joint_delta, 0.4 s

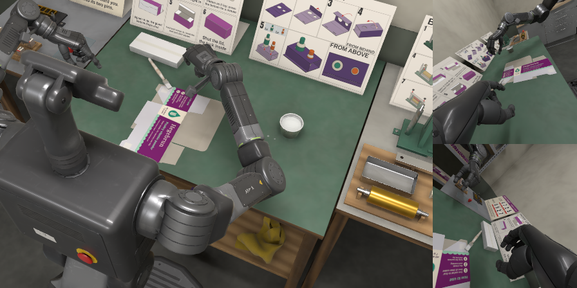R joints 53 14 -48 79 58 -42 -24, 603 62 953, 38 32 -87, 40 79 47, 28, tips 15 26 124, 21 68 125, 4 68 126, -13 69 122, -27 71 109. L joints 45 53 -24 62 103 -92 -65, 482 404 919, -10 -24 -97, -45 88 -17, 16, tips 29 -45 121, 25 -108 123, 5 -44 97, -10 -34 82, -20 -33 67. Torso joints 311. Base. Camera -319 -427 1976, 54 24 -81, 42 -91 1

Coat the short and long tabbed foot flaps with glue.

R500500500500500500500499t500500500i500500500m500500500r500500500l500500500 L500500500500500500500580t486557502i496502501m499438529r497428539l493435538 B500500500
